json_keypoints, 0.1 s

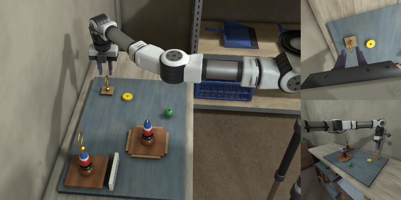R 921 -84 131, 0 -1 -100, -97 -24 0, 30. Base. Camera 375 946 1045, 24 -69 -68, -95 -32 -1
{"arm": {"points": [920.8, -83.2, 250.5, 945.5, -78.4, 130.5, 896.9, -90.4, 130.5]}, "base": [0.0, 0.0, 0.000]}

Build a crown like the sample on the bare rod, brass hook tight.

{"arm": {"points": [920.9, -82.1, 245.9, 945.7, -77.3, 125.9, 897.0, -89.1, 125.8]}, "base": [0.0, 0.1, 0.000]}
